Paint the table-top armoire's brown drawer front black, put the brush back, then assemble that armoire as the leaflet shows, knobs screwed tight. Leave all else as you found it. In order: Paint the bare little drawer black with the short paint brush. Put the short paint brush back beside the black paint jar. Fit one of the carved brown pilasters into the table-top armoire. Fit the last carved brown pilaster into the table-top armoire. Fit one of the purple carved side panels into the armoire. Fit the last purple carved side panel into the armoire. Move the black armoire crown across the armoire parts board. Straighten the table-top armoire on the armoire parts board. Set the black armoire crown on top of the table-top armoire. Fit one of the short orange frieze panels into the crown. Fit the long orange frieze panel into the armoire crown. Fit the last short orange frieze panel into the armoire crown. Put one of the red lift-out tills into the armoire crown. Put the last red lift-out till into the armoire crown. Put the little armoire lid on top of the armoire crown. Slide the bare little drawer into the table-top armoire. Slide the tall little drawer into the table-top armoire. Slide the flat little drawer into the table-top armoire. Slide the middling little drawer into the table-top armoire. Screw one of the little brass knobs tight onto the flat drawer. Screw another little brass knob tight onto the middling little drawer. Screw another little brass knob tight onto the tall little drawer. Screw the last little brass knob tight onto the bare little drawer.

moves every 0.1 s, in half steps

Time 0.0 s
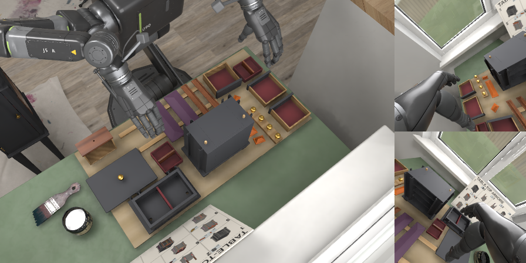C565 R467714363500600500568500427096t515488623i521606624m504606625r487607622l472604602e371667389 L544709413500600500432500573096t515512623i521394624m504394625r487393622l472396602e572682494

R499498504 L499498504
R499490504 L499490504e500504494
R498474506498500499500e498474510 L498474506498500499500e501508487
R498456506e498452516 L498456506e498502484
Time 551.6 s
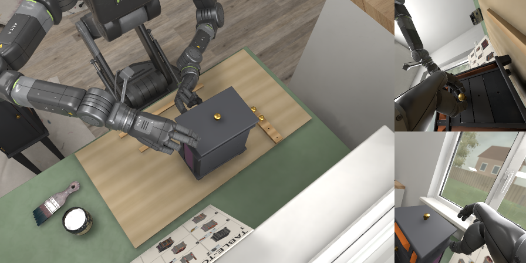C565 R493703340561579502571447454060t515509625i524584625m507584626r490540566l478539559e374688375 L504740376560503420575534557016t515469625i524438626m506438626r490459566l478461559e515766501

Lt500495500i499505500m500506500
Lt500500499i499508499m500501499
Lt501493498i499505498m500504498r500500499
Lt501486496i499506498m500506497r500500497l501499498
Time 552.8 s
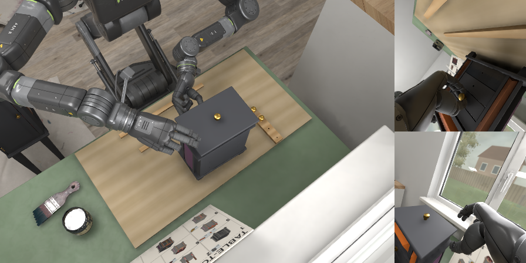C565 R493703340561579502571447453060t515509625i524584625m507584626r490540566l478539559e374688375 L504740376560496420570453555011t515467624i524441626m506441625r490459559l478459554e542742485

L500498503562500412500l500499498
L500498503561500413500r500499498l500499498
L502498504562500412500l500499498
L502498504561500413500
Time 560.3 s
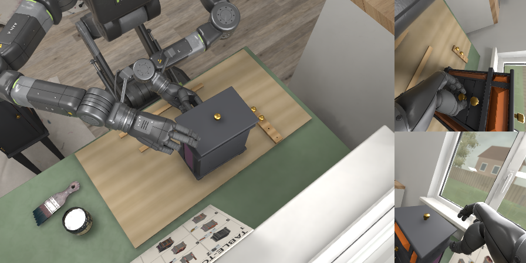C565 R493703340561579502571447454060t515509625i524584625m507584626r490540566l478539559e374688375 L504740376551495414437430466011t514467624i523441625m506441626r490457555l478458551e523719451

L502498501495500506500t500498500i500501500m500501500
L502500501475502536500t500501500i500499500m500499500e516530522
L500500500454502568500t500501500i500498500m500498500
L500498500443500585500t500501500i500498500m500498500
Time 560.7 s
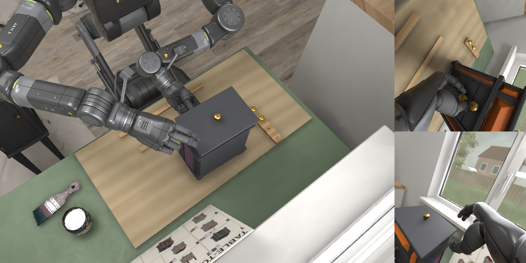C565 R493703340561579502571447454060t515509625i524584625m507584626r490540566l478539559e374688375 L504741376552494415463408484015t514470625i524439626m506440626r490457555l478458551e526725455

L500496503441500588500t500502500i500497500m500497500
L500496503439500590500m500497500
L499498504438500591500t501502499
L498496503438500588500t501502499
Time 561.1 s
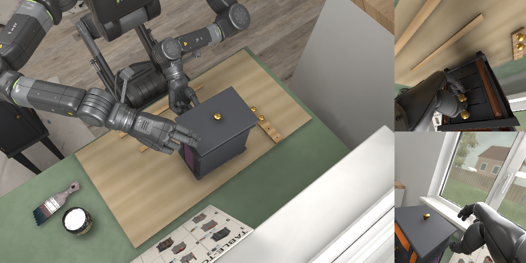C565 R493703340561579502571447454060t515509625i524584625m507584626r490540566l478539559e374688375 L504741376557494418527407525020t514471625i524437626m506437626r490457555l478458551e533737469

L499496502438500588500
L499496502438500588500t501500500m500499500r500502504l500501503e488578589
L499496504438502588500t500499501
L499496504438502588500r500502507l501502506
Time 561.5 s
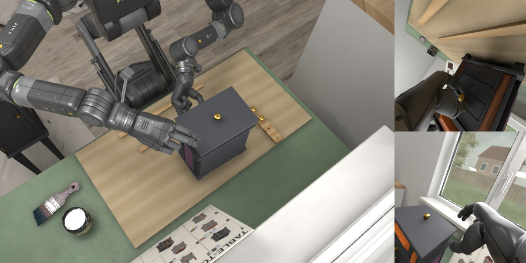C565 R493703340561579502571447454060t515509625i524584625m507584626r490540566l478539559e374688375 L504741376560498420572459556020t515472625i524437626m506436626r490459559l478459553e531753486

L498494503438502588500t500499500r500500504l500501503
L496496502438500588500m500501500r500500503l500500503e368582568
L498498503443500582500r500500502l500500502
L501500506463500552500t500499500r500500502
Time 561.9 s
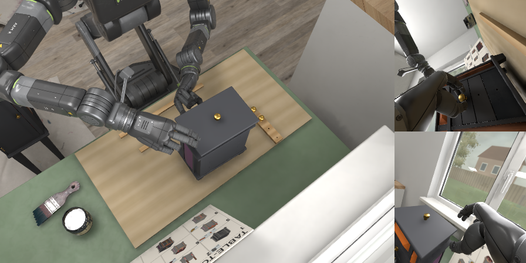C565 R493703340561579502571447454060t515509625i524584625m507584626r490540566l478539559e374688375 L504740376560503420576530558019t515471624i524437626m506436626r490459563l478460557e508768500

Lr500500502
Lr500500502l500500501
hold
Lr500501501
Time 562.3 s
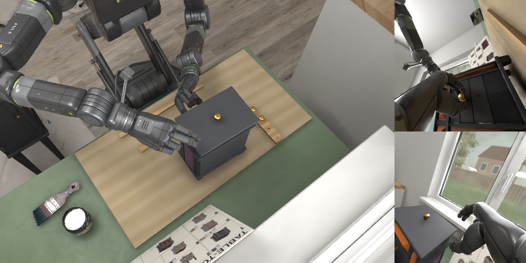C565 R493703340561579502571447453060t515509625i524584625m507584626r490540566l478539559e374688375 L504741376560503420575534557018t515470625i524437626m506436626r490459565l478460559e502770502

Lt500495500i500506500m500506500r500501501l501501501
hold
Lt500494500i500507500m500506500
Lt501496499i499503499m500503499
Lt501489497i499505498m499505497r500500498l500500499
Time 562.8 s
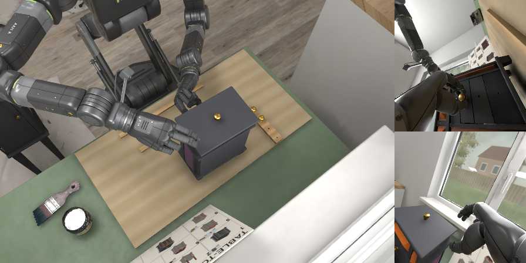C565 R493703340561579502571447454060t515509625i524584625m507584626r490540566l478539559e374688375 L504740376560503420575534557013t515468625i524441626m507440627r490460566l479461559e502770502

Lt502483494i498508497m499508496r500500497l500500497
L500498500512500481500t502481493i498509496m499509495l501500497
L499496502534500448500t502481493i498510496m500510495r500500497e605466472
L500498503552500422500m500509496r500500497l501499498
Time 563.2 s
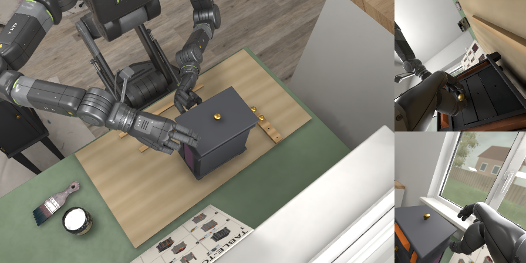C565 R493703341561579502571447454060t515509625i524584625m507584626r490540566l478539559e374688375 L504740376561500420579506560010t515467624i524442625m506442625r490460563l479461556e512767500

L502500501559500412500i499509497m500508497l500500498
L502500501561500410500t501481494r500500497l500500498
L500500503561500410500r500500497l500500498e560414415
L500500503562500412500
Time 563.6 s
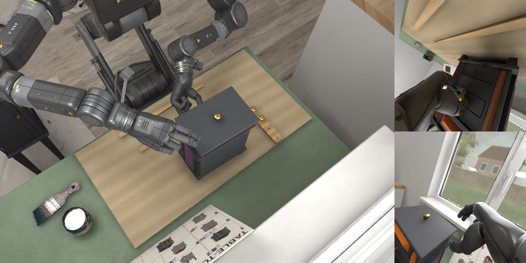C565 R493703340561579502571447453060t515509625i524584625m507584626r490540566l478539559e374688375 L504741376559494419558434547010t515467625i525442625m506441626r490460559l479460554e533750484

L500498503561500413500r500499497l500499498
L503498502561500413500
L502498501561498413500
L502498501561498413500r499499499l500499499
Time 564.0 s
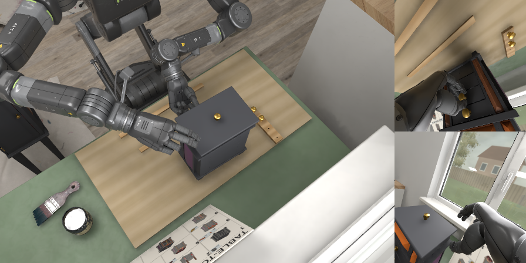C565 R493703340561579502571447453060t515509625i524584625m507584626r490540566l478539559e374688375 L504741376555493417502401510010t515467625i525442625m506441626r491459557l479460552e533734466

L502498501559498412500
L500498503559500412500
L500498503561498410500r500498499l500499499e451452445
L502496501546498432500e458476466
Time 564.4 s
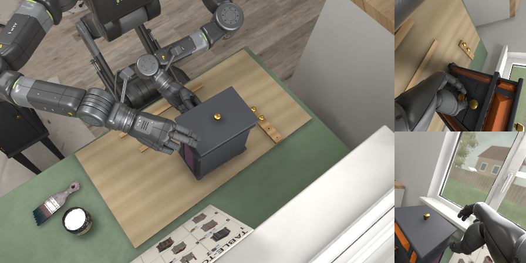C565 R493703340561579502571447453060t515509625i524584625m507584626r490540566l478539559e374688375 L504741376551494414442424471010t515467625i525442625m506441626r490458556l478458551e525722454

L502496501523498467500
L500498503506500492500
hold
hold
Lt500486496i498507498m500507497
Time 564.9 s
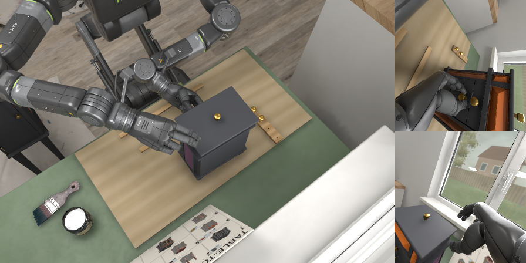C565 R493703340561579502571447454060t515509625i524584625m507584626r490540566l478539559e374688375 L504741376550495414436431467010t515467625i525442625m506441626r490457556l478458551e523721452

L499498502495500506500t500495499i499502499m500502499
L499498502475500536500t500501500i500499500m500499500
L499500502454500570500t500501500i500499500m500499500
L500500503443500585500t500502500i500498500m500498500
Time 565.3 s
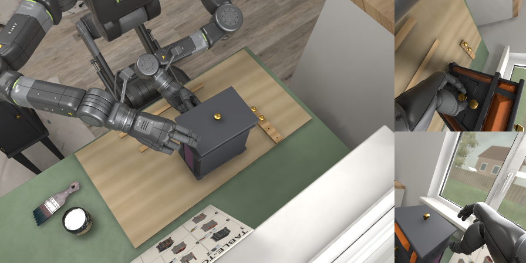C565 R493703340561579502571447454060t515509625i524584625m507584626r490540566l478539559e374688375 L504741376552494415456412479014t515469625i525441626m506440626r490457556l478458551e526725455

L500498503441500588500t500502500i500498500m500498500
L499498502439500590500t501503500i500496500m500496500
L499498502439500590500
L499496502439500587500i500498500m500498500
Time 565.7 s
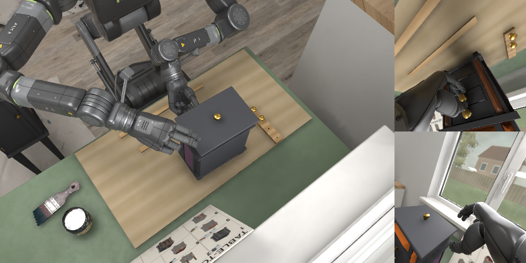C565 R493703340561579502571447454060t515509625i524584625m507584626r490540566l478539559e374688376 L504741376557494418519404520020t515471625i525437626m506436626r490457556l478458551e532737469

L500496503438502588500i500499500
L500496503438502588500t500499500r500501502l500501501e487580590
L499498504438500588500r500502506l501502505
L498498503438500588500t500498500i499500500r500501505l500502504
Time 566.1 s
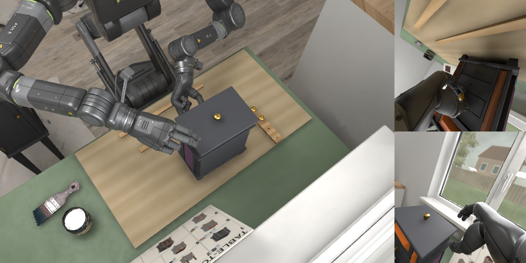C565 R493703341561579502571447454060t515509625i524584625m507584626r490540566l478539559e374688375 L504741376561498420569451554021t515472625i525436626m506436626r490458558l478459552e530754487

L496496502439502587500r500501503l501502506
L496496502439502587500r500502504
L498498503443500582500l501501504
L499502504462500554500
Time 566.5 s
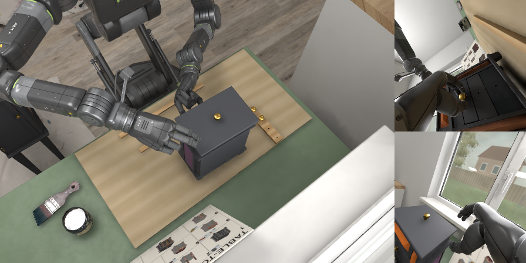C565 R493703340561579502571447454060t515509625i524584625m507584626r490540566l478539559e374688375 L504740376560503420577524559020t516471625i524436626m506436626r490461564l479461558e508768500

Lr500500502
hold
Lr500499501
Lr500499501
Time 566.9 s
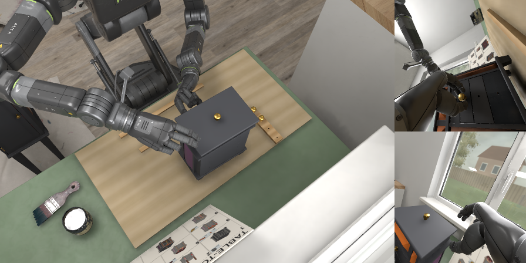C565 R493703340561579502571447453060t515509625i524584625m507584626r490540566l478539559e374688375 L504741376560503420575534557020t516471625i524436626m506436626r490461565l479461559e502770502

Lt499493500i500506500m500506500
hold
Lt500493499i500506499m500506499
L500496503t500496499i500502500m500503499
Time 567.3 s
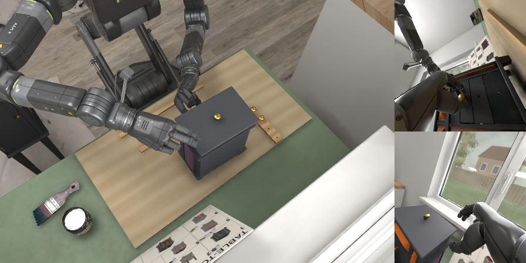C565 R493703340561579502571447454060t515509625i524584625m507584626r490540566l478539559e374688375 L504741376560503420575534557013t515468625i524441626m507440626r490460566l479461559e502770502

Lt501489496i499504498m500505497r500500499
Lt501483494i499507497m499508496r500500497l500500498
Lt502479492i498509496m499510495l501500497
Lt502480493i498509497r500500497
L499496502512500481500r500500497l501499497
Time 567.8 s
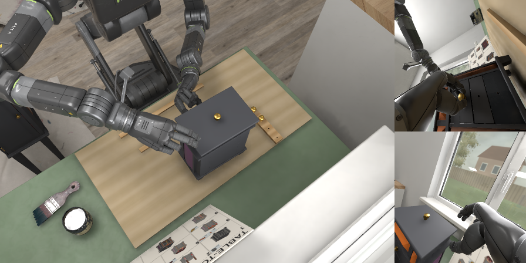C565 R493703340561579502571447454060t515509625i524584625m507584626r490540566l478539559e374688375 L504741376560503420575534557010t515466625i524441625m506440625r490460563l479461557e502770502

L497496500536500447500r500500497e602466472
L500498500552500422500r500500497l500500498
L502500501559500412500t501480493m500508497r500500497l500500498
L502500501561500410500
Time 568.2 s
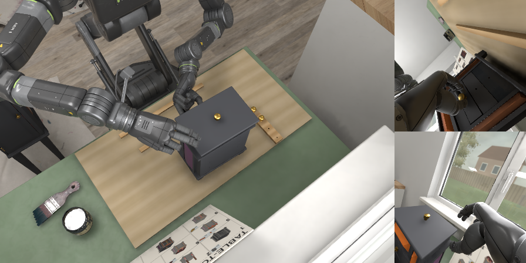C565 R493703341561579502571447454060t515509625i524584625m507584626r490540566l478539559e374688375 L504740376561498421577477559010t516467625i524441625m506441625r490460560l479461554e525759493

L500500503561500410500
L500498503563502410500t500480493r500499498l500499498
L500498503562500412500
L502498501561500410500
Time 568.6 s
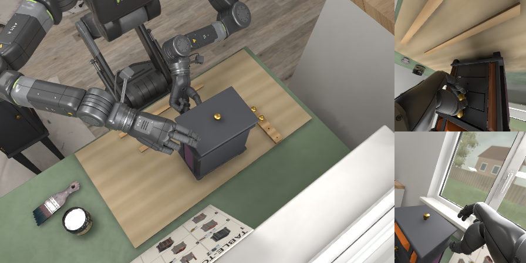C565 R493703340561579502571447453060t515509625i524584625m507584626r490540566l478539559e373688376 L504741376558494419541416535011t516467625i524441625m507441626r491459557l479460552e535742475

L502498501561500410500r499499499l500499499e477432417
L500498503563500410500
L500498503562498412500
L503498502561498410500t499480493r500498499l500499500
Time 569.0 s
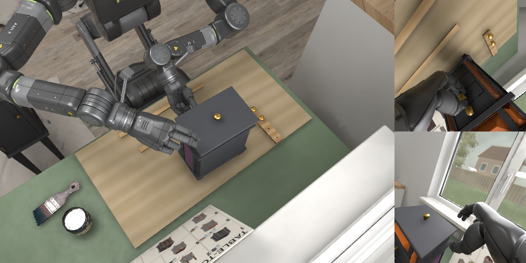C565 R493703340561579502571447454060t515509625i524584625m507584626r490540566l478539559e374688376 L504741376553493415479402495011t516467625i524441625m507441626r490459556l478459551e530728459

L503498502561498410500
L502496504548498431500e461472463
L500498503526498462500
L500498503
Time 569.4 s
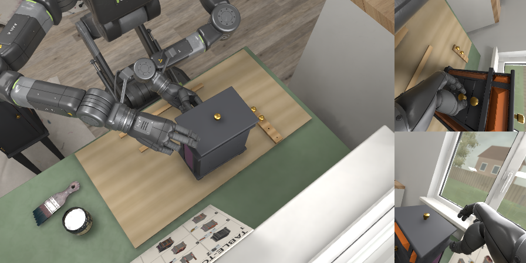C565 R493703340561579502571447453060t515509625i524584625m507584626r490540566l478539559e374688375 L504741376551495414437430467011t515467625i524441625m507441626r490457556l478458551e523721452

hold
hold
hold
Lt500485495i499506498m499507497
L502498501495500506500t500495499i500502499m500502499
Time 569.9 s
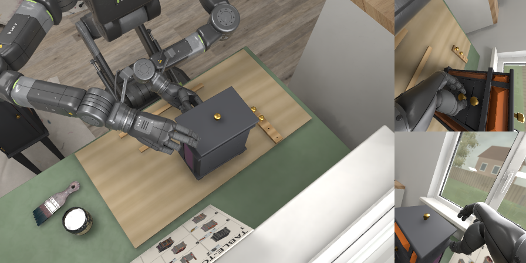C565 R493703340561579502571447454060t515509625i524584625m507584626r490540566l478539559e374688375 L504740376551495414437430466011t515467625i524441625m506440626r490457556l478458551e522721452

L502500501475502536500t500501500i500499500m500499500
L499500502455502569500t500501500i500499500
L499500502443500585500t500501500i500498500m500498500
L499498502441500588500t500501500i500498500m500497500
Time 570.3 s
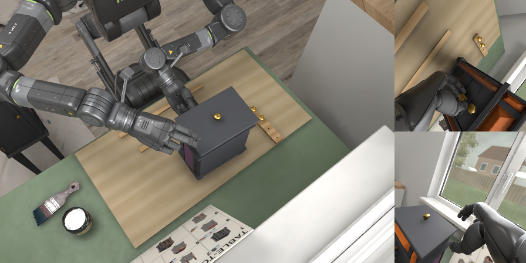C565 R493703340561579502571447454060t515509625i524584625m507584626r490540566l478539559e374688375 L504741376554494416479402494015t514469625i524439625m506439626r490457556l478458551e528728458

L500498503439500590500t500503500i499496500m500496500
L500496503439500590500t501503499
L500496503439500587500i500499500
L500496503439500587500e500576586
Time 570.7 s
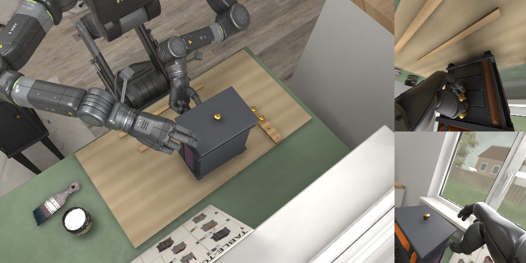C565 R493703340561579502571447454060t515509625i524584625m507584626r490540566l478539559e374688375 L504741376558495419541416535021t515472624i523436625m506435626r490457556l478458551e533741473

L498498503439502587500r500501502l500501501
L498498503438502588500t500499500r500503503l501502505
L498496503438500588500t500498500m500501499r500501505l500501503
L498496503439500587500i500499500r500501503l501501506
